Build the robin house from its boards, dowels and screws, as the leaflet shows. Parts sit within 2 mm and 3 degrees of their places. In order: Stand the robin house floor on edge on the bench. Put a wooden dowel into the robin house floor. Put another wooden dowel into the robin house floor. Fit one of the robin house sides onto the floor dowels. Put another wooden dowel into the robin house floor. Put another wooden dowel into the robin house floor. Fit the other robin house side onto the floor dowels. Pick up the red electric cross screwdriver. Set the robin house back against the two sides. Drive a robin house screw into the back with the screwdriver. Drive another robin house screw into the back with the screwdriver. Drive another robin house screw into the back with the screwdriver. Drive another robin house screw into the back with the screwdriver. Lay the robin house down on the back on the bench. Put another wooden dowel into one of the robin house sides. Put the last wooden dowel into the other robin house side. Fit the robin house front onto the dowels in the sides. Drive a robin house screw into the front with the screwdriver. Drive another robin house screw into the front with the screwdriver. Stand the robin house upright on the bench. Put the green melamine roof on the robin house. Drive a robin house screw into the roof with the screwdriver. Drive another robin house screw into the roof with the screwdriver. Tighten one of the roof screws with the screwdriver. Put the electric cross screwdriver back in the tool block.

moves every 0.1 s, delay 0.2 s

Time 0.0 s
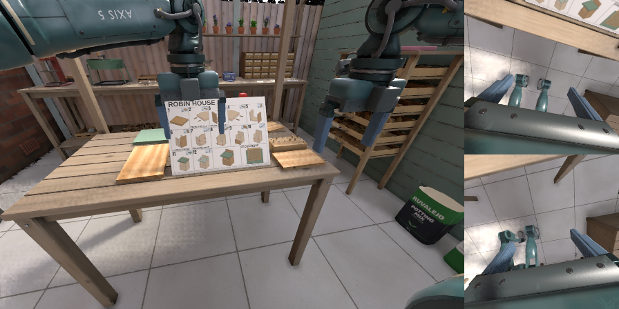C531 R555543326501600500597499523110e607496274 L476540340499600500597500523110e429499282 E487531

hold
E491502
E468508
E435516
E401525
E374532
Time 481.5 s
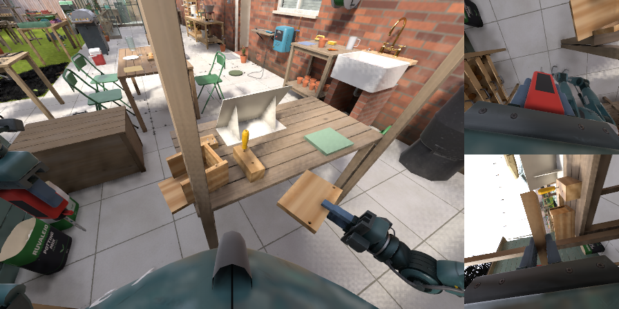C544 R559607311430500571500600500018e633547244 L397580297500600500600500501042e364540230 E500544

B496536458
B495538457
B495538457
B496537458
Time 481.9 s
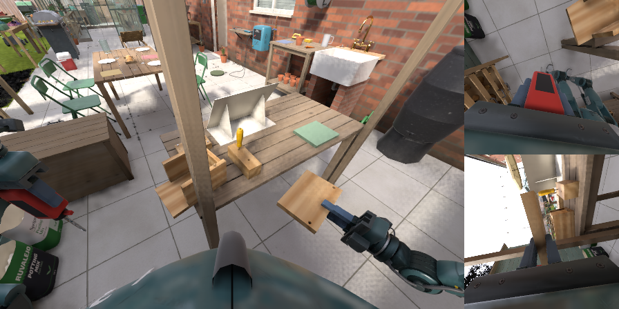C544 R559607310430500571500600500018e633547245 L397580297500600500600500501042e364540229 E500544

B496535460
B496533462
B497530466
B497526471
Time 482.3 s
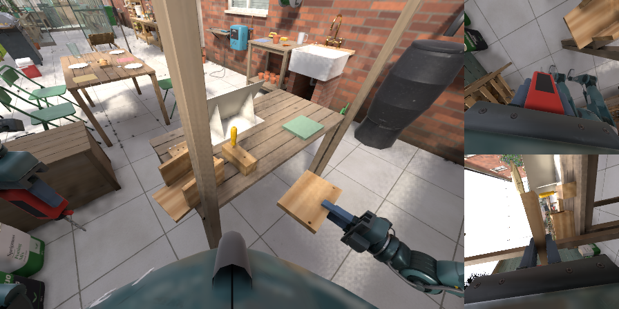C544 R559607310430500571500600500018e633547244 L397580297500600500600500501042e364540230 E500544

B497521476
B498516482
B499511488
B499505494
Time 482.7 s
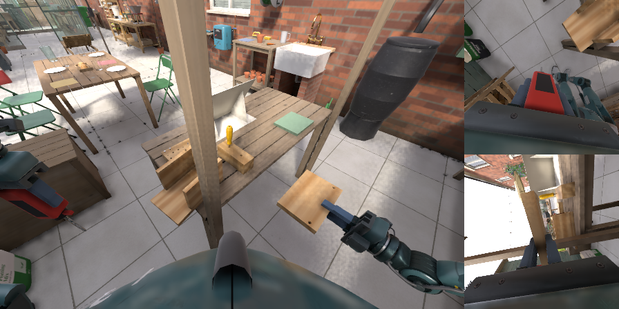C544 R559607310430500571500600500018e632547243 L397580297501600500600499501042e364540230 E500544

B499502496
B500504494
B500509489
B499514484
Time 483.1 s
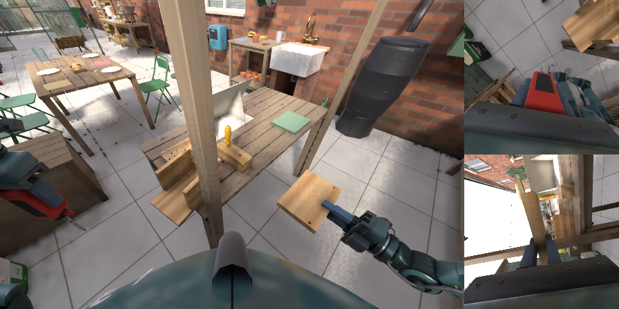C544 R559607311430500571500600500018e631547243 L397580297500600500600500501042e362540231 E500544

B499519478
B499522473
B499526469
B499529466
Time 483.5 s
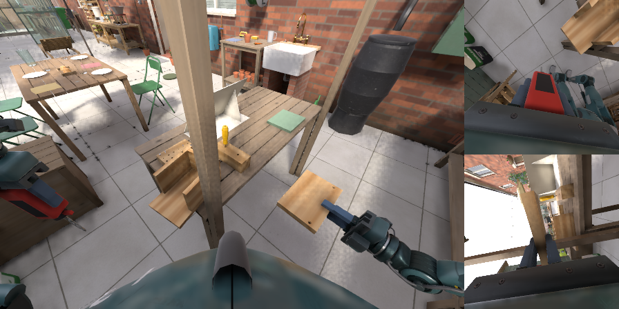C544 R559607311430500571500600500018e632547244 L397580297500600500600500501042e364540230 E500544

B499532462
B499534458
B499536455
B499538454
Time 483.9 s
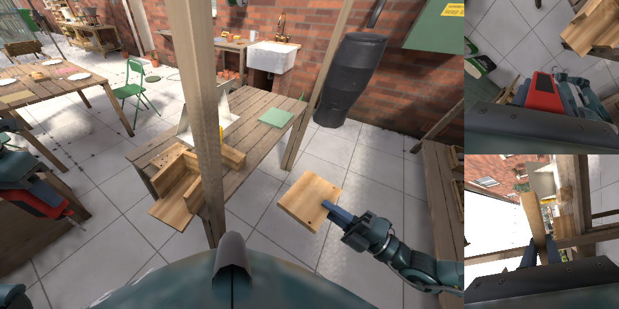C544 R559607311430500571500600500018e633547245 L397580297500600500600500501042e364540229 E500544

B499538453
B500539452
B500539453
B499538454
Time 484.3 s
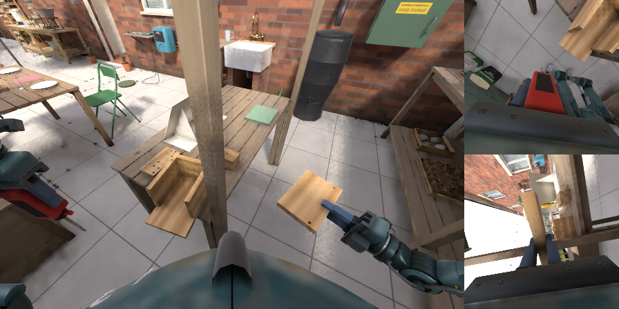C544 R559607311430500571500600500018e633547245 L397580297501600500600499501042e365540229 E500544

B499537455
B499535456
B499534458
B499532461
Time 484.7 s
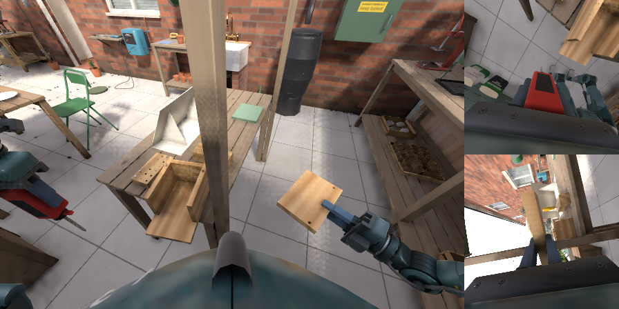C544 R559607311430500571500600500018e633547245 L397580297501600500600499501042e364540229 E500544

B499528466
B499524470
B499521474
B499517479
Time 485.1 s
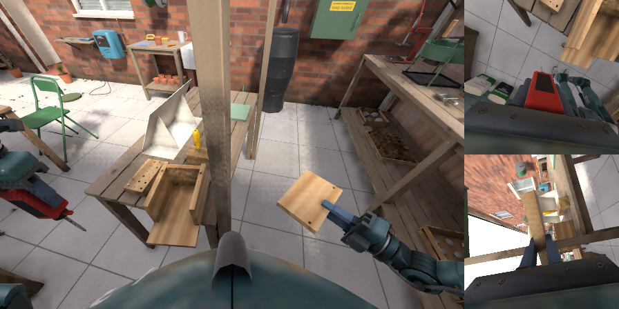C544 R559607310430500571500600500018e633547244 L397580297501600500600499501042e364540230 E500544

B500514484
B500509489
hold
B499502498
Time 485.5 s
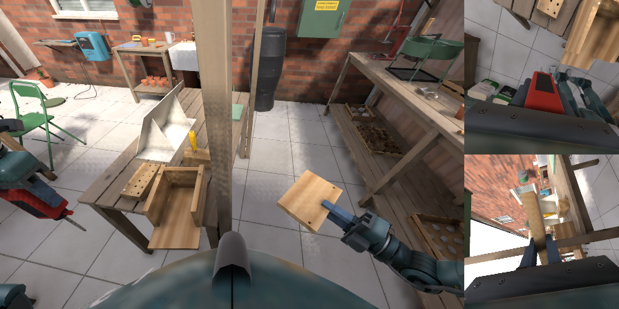C544 R559607311430500571500600500018e632547243 L397580297501600500600499501042e363540231 E500544

B499505496
B499510491
B499514486
B498518483
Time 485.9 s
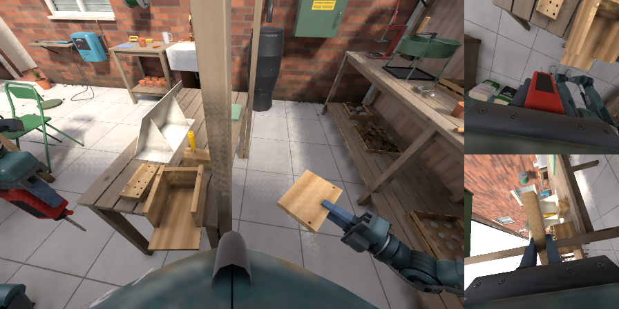C544 R558607311430500571499600500018e632547243 L397579297500600500600500501042e363540231 E500544

B498523479
B497527475
B497530472
B497532470
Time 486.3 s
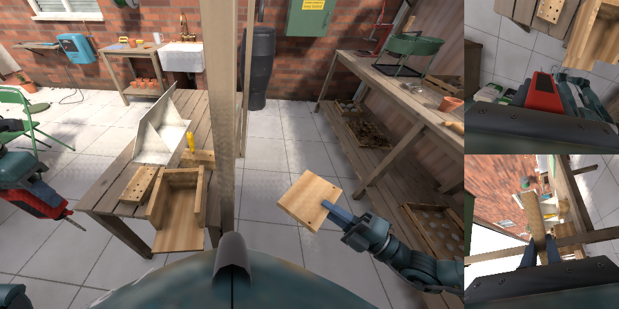C544 R558607311430500571499600500018e632547244 L397579297500600500600500501042e364540230 E500544

B497535467
B497537465
B497538464
B497539463
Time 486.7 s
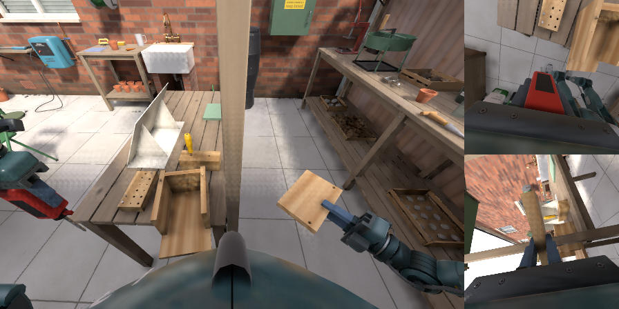C544 R559607310430500571500600500018e633547244 L397580297500600500600500501042e364540230 E500544

B496539463
B496538464
B497538464
B497537465
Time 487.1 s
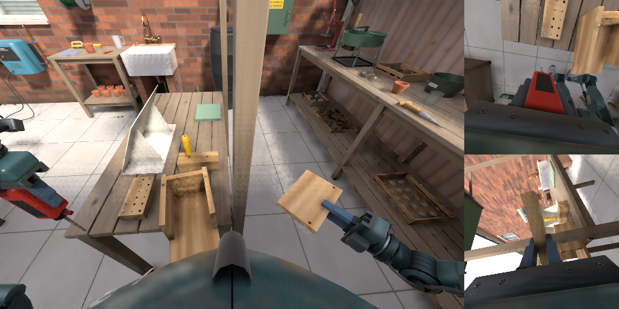C544 R559607310430500571500600500018e633547244 L397580297500600500600500501042e364540230 E500544

B497535468
B497532470
B497529472
B497526474
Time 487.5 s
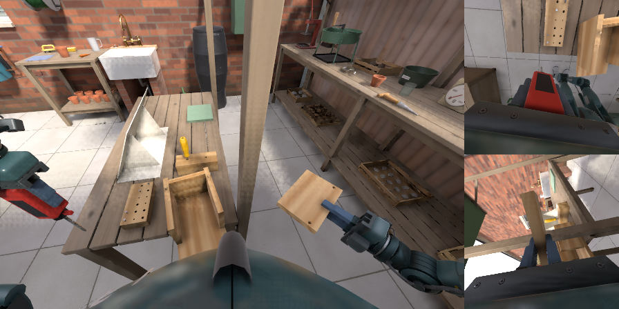C544 R559607310430500571500600500018e633547244 L397580297501600500600499501042e364540230 E500544

B498523478
B498519483
B499514487
B499510491
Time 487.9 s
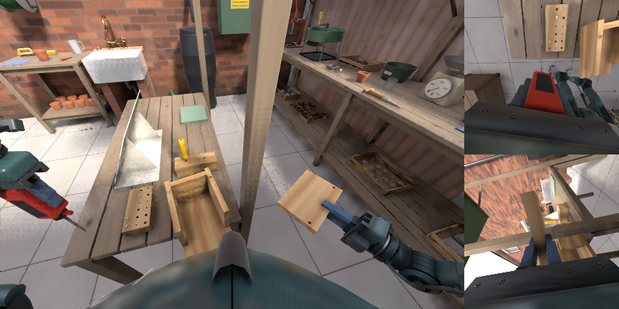C544 R559607311430500571500600500018e633547243 L397580297501600500600499501042e364540231 E500544

B499505495
B499503497
B499504496
B497509493
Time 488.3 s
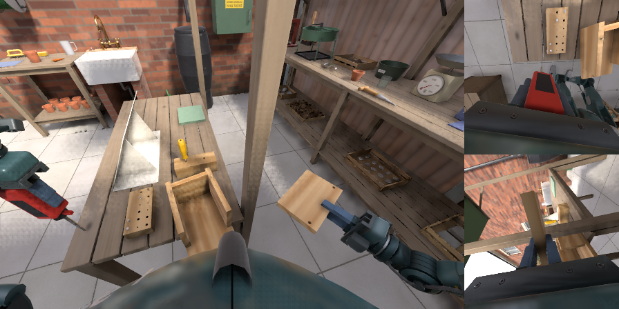C544 R559607310430500571500600500018e632547242 L397580297501600500600499501042e363540231 E500544

B495514489
B494519485
B493524481
B491528477
